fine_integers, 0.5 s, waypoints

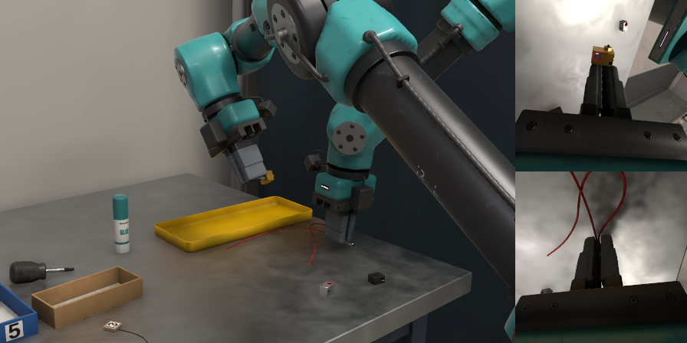R 642 -59 34, 7 7 -100, 7 -100 -6, 5. L 678 96 153, -52 -14 -84, -85 -3 53, 5. Camera -155 692 437, 78 -57 -27, -59 -81 2
64184,-5886,3391,-30730,-999,-1084,483,67838,9598,15338,19242,-17875,-4071,453

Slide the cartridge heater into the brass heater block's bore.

64439,-5400,6481,-28129,-4086,-4200,49,67154,10050,15140,19165,-17674,-4086,46
